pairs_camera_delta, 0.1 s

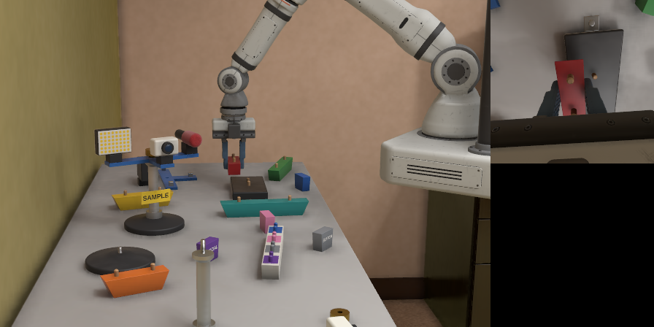R -30 1 2046, 0 97 22, 100 -2 6, 31. Base. Camera 533, 0 -97 -22

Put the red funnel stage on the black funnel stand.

position x=+22 y=+5 z=-8 rotation rx=+0.0 ry=+0.0 rz=-0.1 grip=-31
